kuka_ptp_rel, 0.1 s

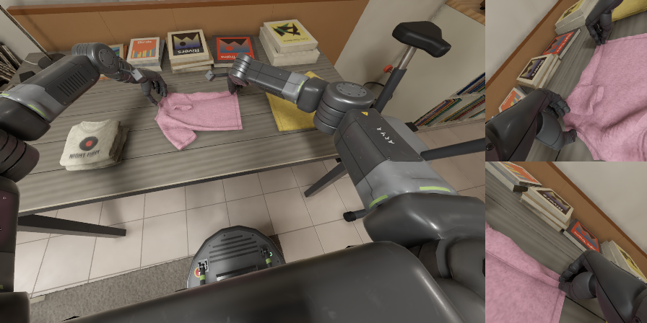R joints 87 17 -88 56 43 -49 56, 752 -110 766, 16 -1 -99, 99 0 16, 0, tips 15 40 125, 21 52 126, 4 47 124, -12 47 122, -28 49 110. L joints 92 28 -86 52 93 -50 -16, 718 183 796, 0 0 -100, -81 58 0, 35, tips 15 -22 124, 21 -72 125, 4 -72 126, -12 -73 121, -27 -74 109. Torso joints 179. Base. Head -12 52. Camera 149 -15 1247, 45 -13 -88, -20 -98 4

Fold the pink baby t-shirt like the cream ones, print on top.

R: PTP_REL {A1 -0.07, A2 -0.06, A3 -0.02, A4 -0.13, A5 0.00, A6 0.08, A7 -0.03}
L: PTP_REL {A1 0.83, A2 0.46, A3 -1.78, A4 2.49, A5 -2.99, A6 0.64, A7 6.91}
L: GRIP(35.1)
